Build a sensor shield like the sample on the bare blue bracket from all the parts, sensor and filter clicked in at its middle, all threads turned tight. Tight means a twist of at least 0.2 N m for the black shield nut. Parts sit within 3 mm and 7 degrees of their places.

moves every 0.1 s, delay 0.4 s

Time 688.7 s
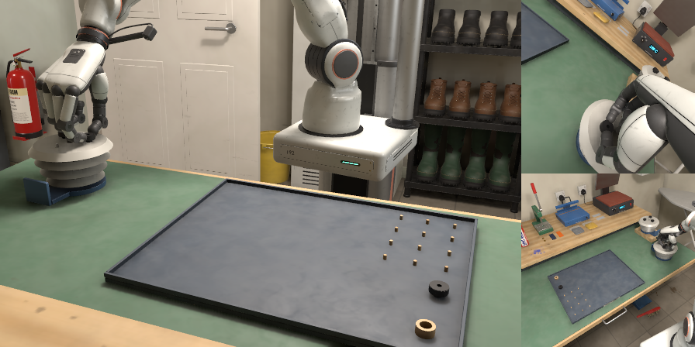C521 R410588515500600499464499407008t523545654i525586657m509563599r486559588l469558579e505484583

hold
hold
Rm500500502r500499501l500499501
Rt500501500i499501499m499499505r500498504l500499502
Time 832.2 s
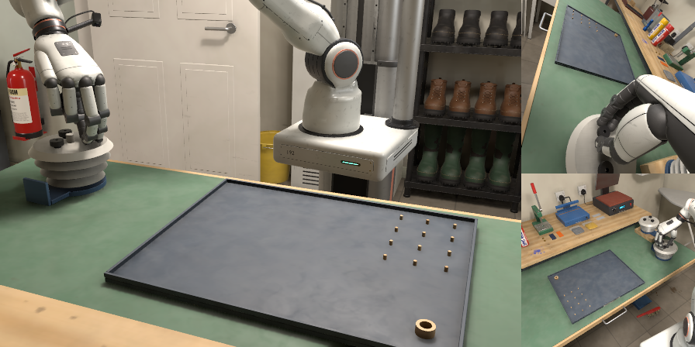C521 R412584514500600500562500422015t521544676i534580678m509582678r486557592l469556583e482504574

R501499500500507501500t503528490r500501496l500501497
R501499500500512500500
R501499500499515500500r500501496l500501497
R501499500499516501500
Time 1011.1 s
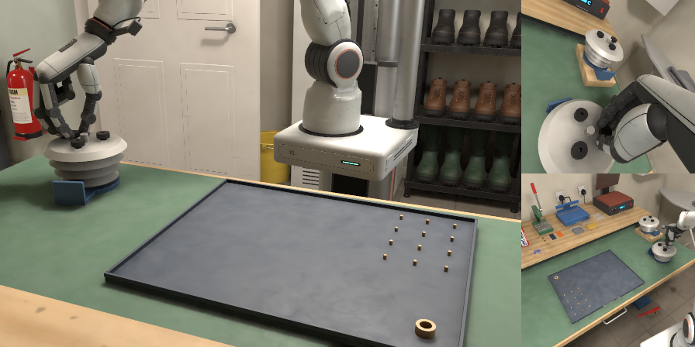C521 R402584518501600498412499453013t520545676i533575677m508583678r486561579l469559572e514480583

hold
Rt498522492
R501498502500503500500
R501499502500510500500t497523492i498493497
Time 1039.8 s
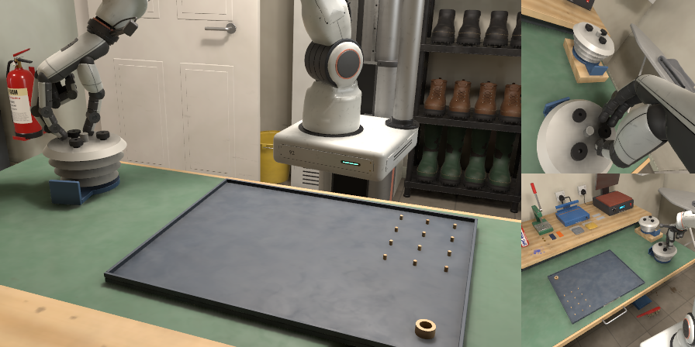C521 R402584520501600498407500463036t521537676i534593677m509596678r486559585l469557576e515480583

R501499501500487500500l501500502
R500500501500483500500l501500502
R500499501500482500500
R500499500500481500500
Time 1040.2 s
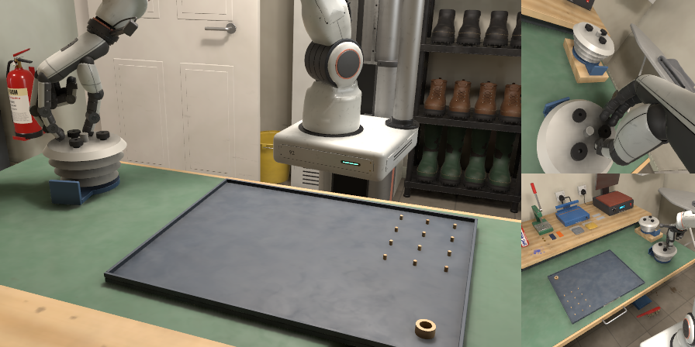C521 R402584520501600499408500462034t521539677i534594678m509594678r486557593l469556581e515480583

R500499500499478500500l500499501
R500499500499476500500
R500499501499474500500
R501500501499473500500
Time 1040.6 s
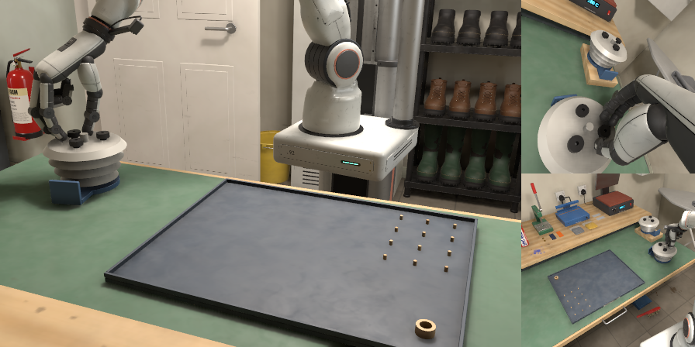C521 R402584520501600500420501439034t521539677i534594678m509594678r486557594l470556584e512481584

R501500501499475499500
R501499500500479499500
R501500501500487499500
R501500501
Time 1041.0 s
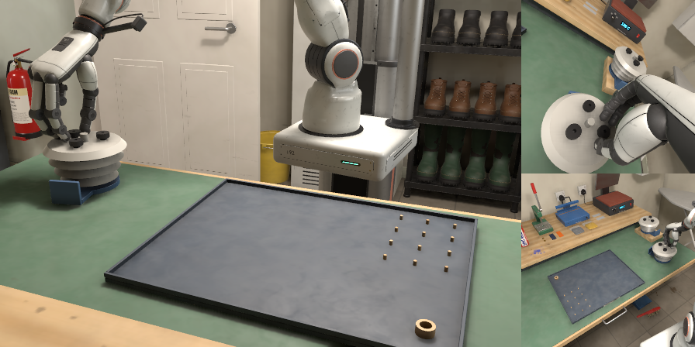C521 R402584520500600500448500415034t521539677i534594678m509594678r486557594l469555584e505484584

hold
hold
hold
hold
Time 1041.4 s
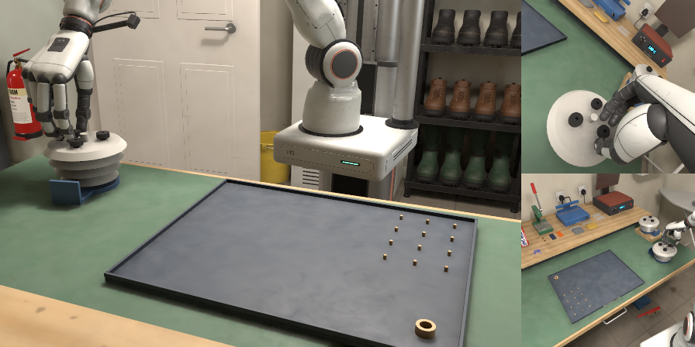C521 R402584520500600501472501404033t522539677i534594678m509594678r486557594l469555584e499487584

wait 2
Rt500504500i500496500m500497500
Rt500505500i500495500m500495500
Rt500506500i500495500
Rt500505500i500494500m500495500
R501500499t500505500i500494500m500495500
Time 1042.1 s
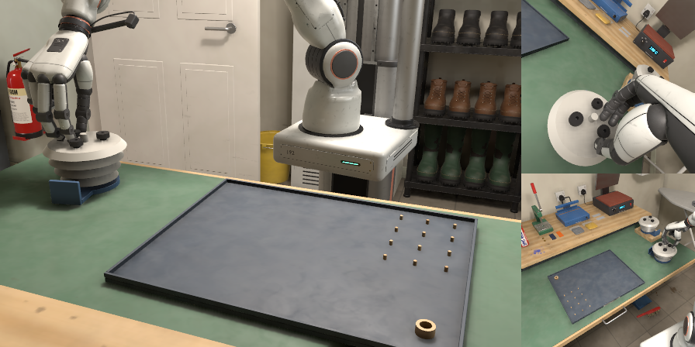C521 R402584520501600500471501404032t521539677i534593678m509594678r486557594l469555584e499487584

R501500499t500500499i500494500m500495500
Rt500500499i500494500m500495500
Ri500494500m500495500
Ri500500499m500495500
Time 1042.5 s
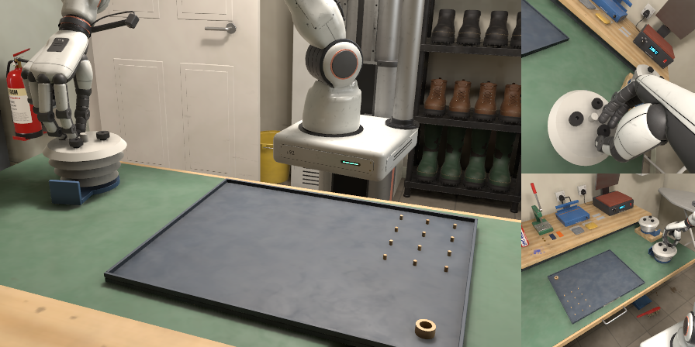C521 R402584520501600500471501404021t521544677i534585678m509587678r486557594l469555584e499487584

Rm500495500
Rt501507499i499495499m500498499
Rt502518495i498488497m500493496r500500497l501501497
Rt503529491i497484495m499488493r500500496l501501496
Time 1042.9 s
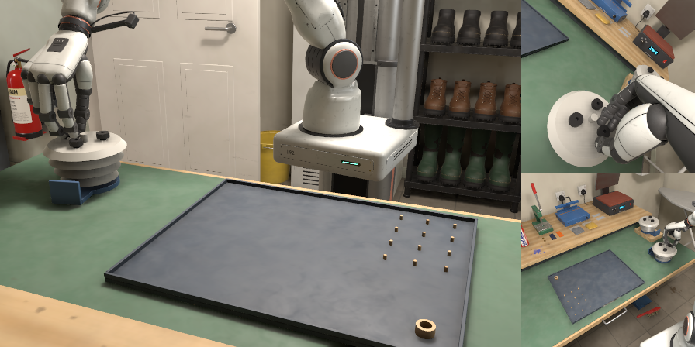C521 R402584520501600500471500404018t521542677i534581679m509581678r486557594l469555584e499487584

Rt503531489i497484494m499487493r500500496l502501496
Rt502523493i497489496m499491495r500500496l501501496
Rt503521494m499491496r500500496
Rr500501496l500501497
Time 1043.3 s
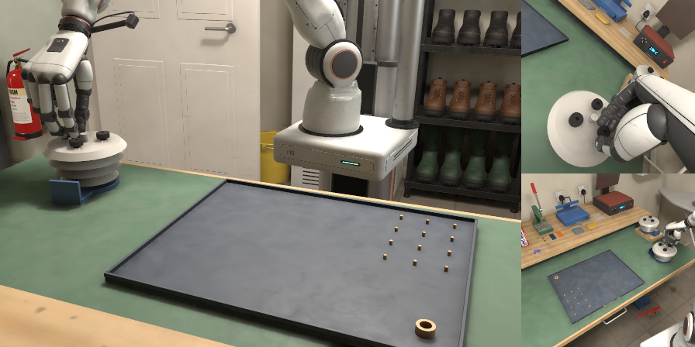C521 R402584520501600500471500404014t521544676i534579678m509580677r486557591l470556582e499487584

Rt503524493i498488496m500490496r500501496l500501497
Rt504527491i497486495m500489495r500501496l500501497
R501499501500501500500t504530490i497485494m500487494r500501496l500501497
R501499501500506500500r500501496l500501497
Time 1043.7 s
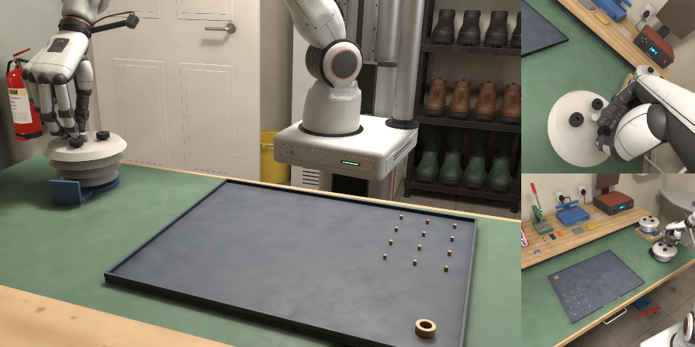C521 R402584520501600500471500404014t521544676i533579678m508580677r486557586l470557578e499487584

R501500501500512500500r500501497
R501499501500515501500t504522493i497489496m499490495r499502498l500501498
R501499501500515501500
R500499501500515501500r499502499
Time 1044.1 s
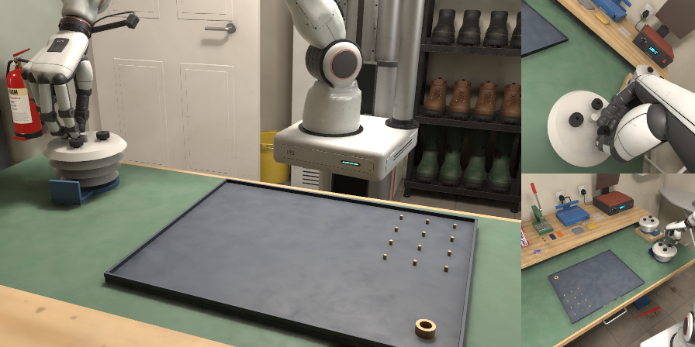C521 R402584520501600500468500405013t520544676i534578678m509580678r486559581l469559574e500486584

R500499500501515500500t508525492i497488495m499487494
R500499501501516500500t510528491i496487495m498485493
R500499501500515501500t512530490i496486494
R501499501500515501500m498484492
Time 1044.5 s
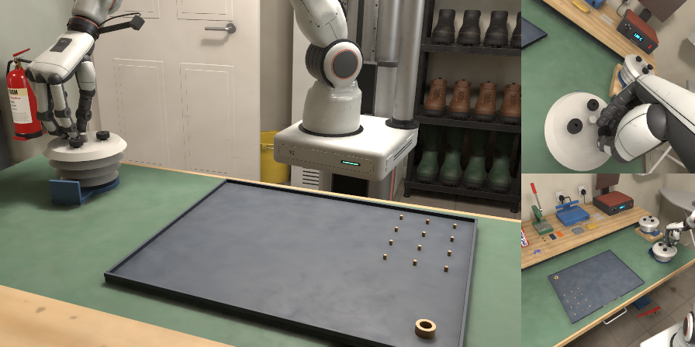C521 R402584520501600499448500415014t516544676i534578678m509582678r486560579l469560572e505484584

R500499501500515501500t514530490
R500499501500511500500
R501498501501507500500t516530490m500483492
R500498502501506500500
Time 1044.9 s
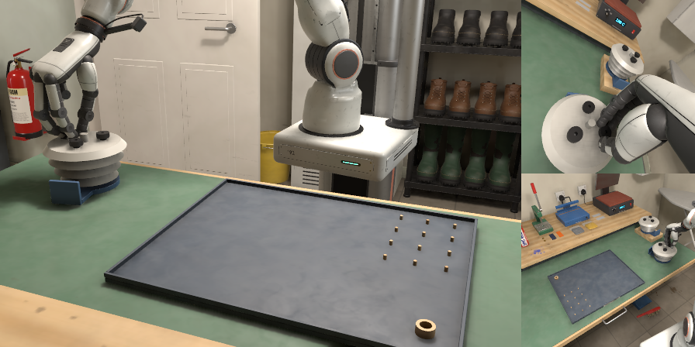C521 R402584520501600499430500429014t514545676i534577677m508583678r485561579l469560572e510481584

R501498501500505501500t507528490
R501499501500505501500
R501499501500507500500
R501499501500510500500
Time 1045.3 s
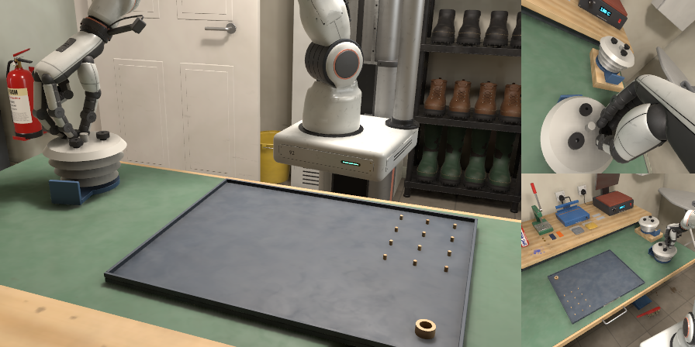C521 R402584519501600499422500438012t522546676i534576677m509584678r485561579l469560572e512481584

R501499501500513500500
R501499501500511500500i497489496m498480491
R501499501500507500500
R501499501501506500500
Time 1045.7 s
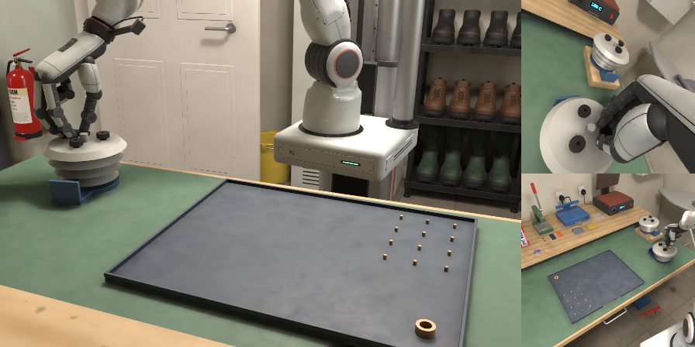C521 R402584519500600499416499446013t520546676i534575677m509584678r485561579l469560572e514480584

R500499501501506500500
R500499501500506500500
R501499501500506500500
R501499501500510500500t511528491
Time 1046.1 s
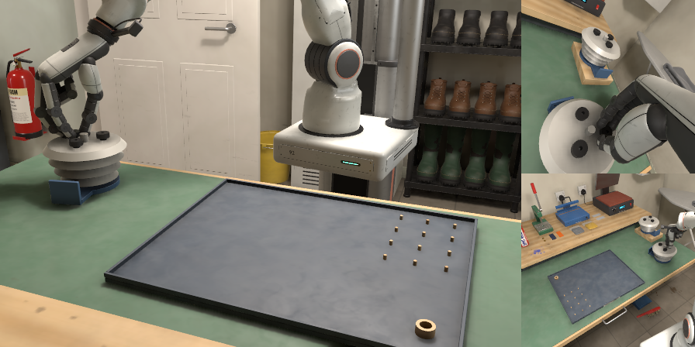C521 R402584519500600499410499457012t519546676i534575677m507584678r485561579l469560572e515480583

R501499501500512499500
R501499501500509499500
Rt500523492i497490496m501477490
hold
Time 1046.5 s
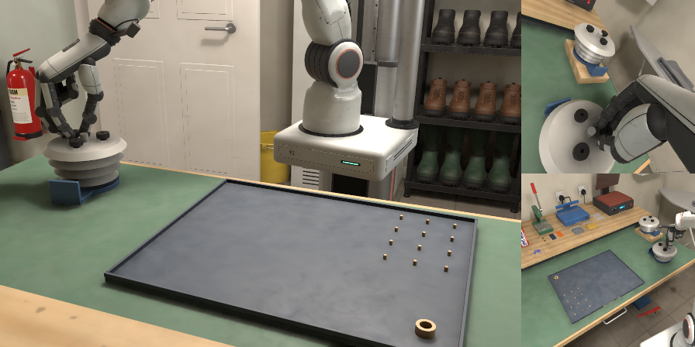C521 R402584519499600499406499466011t520546676i533574677m507584679r485561579l469560572e516480583

Rt499523492m500481492
R501499501500500500500
Rt498524491i498491496m498480491
Rt498524491m499478489
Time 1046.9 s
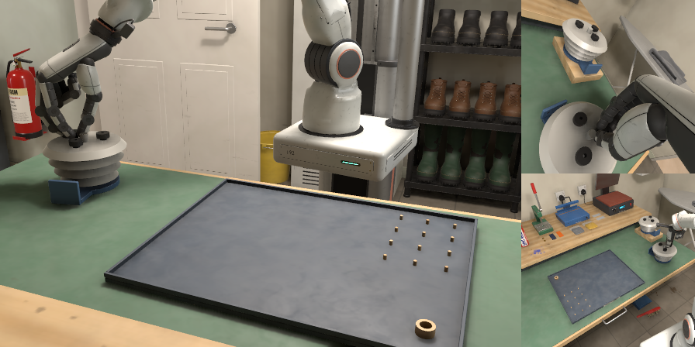C521 R402584519500600499404499474007t527549676i533572677m510584679r485561579l469560572e516480582

hold
R501499501500500500500t497524492i498493497m498480491
hold
hold
Rt496524491m499477488
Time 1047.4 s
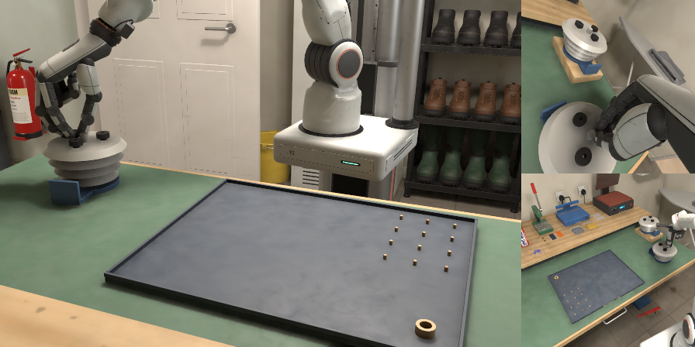C521 R402584519499600499404499474007t527549676i533572677m510584679r485561579l469560572e516480582

Rt496521492i499494497m500480490
Rt498510497i499497499m500490496r501500500l499500500
R502499502t501500500i500501500m500500501
Rt500499500m499501500
Rt500498500i500502500m500502500
R501499501500500499500t500498500i500502500r499500500l501500500
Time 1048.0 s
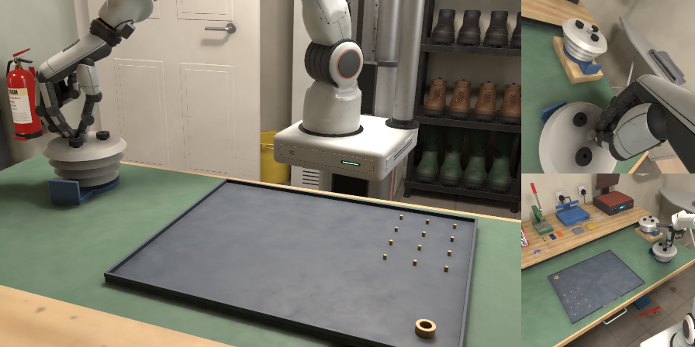C521 R402584519499600499404499473007t526549676i533572676m509584679r486561579l468560572e516480582

R501499501t500496500i500503500m500503500
Rt498489500i502517500m500508499r499500504l501500504
Rt496487500i501520500m501510498r500498505l501498505
R501499501t496490500i500518500m501506498r500497510l502497508
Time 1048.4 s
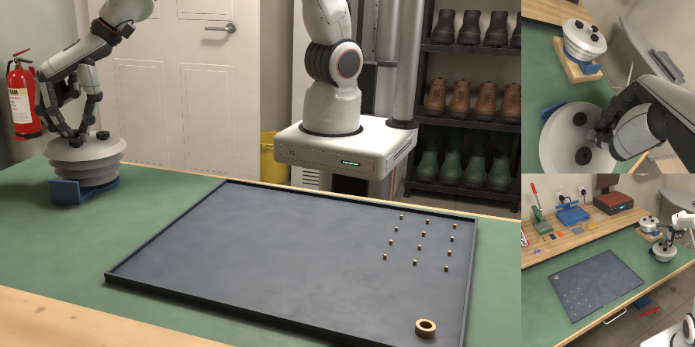C521 R402584519500600499404499474012t526547676i533575677m508587679r486561579l467560572e516480582

Rt497499501i499506501m501501500r500499506l501498504
Rt499504501i499499501r500500505l502497505
Rm500498501r500500503l501498504
R501499500500496500500t500503500m500499500r500500503
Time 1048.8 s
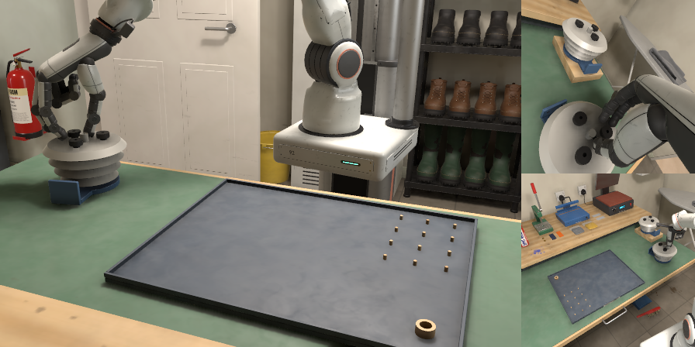C521 R402584519500600499404500474039t523535676i534594677m509596677r486559585l469558577e516480582

R501499501500489500500r500500503l500500502
R500499502500484500500r500499502l500501502
R500499502500482500500
R500499501500482500500r500499501
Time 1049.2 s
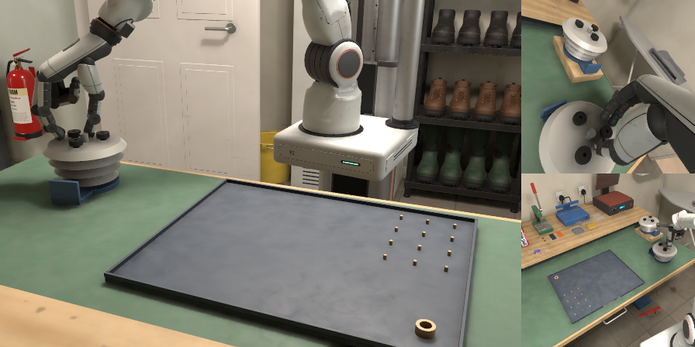C521 R402584519500600499404500471034t522539677i533593678m509594678r486558591l470555583e516480582

R500499501500481500500
R499499501500480500500
R500499501499478500500
R500500502499476500500
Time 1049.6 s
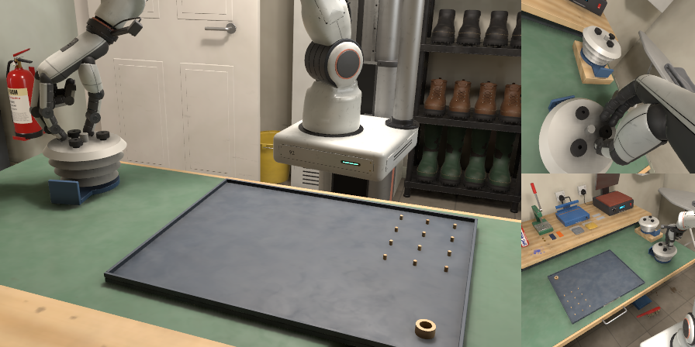C521 R402584520500600500415500448033t522539677i533593678m509594678r486557593l469556585e514480584

R500499502499475499500
R500500501499474499500
R500500501499477500500
R501500501500481499500
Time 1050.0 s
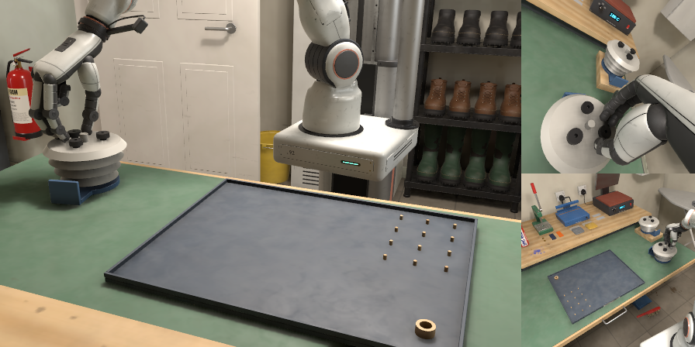C521 R402584520500600501436500423033t522539677i533593678m509594678r486557594l469556585e509482584

R500500501500487499500
R500500501
hold
Rt499500500
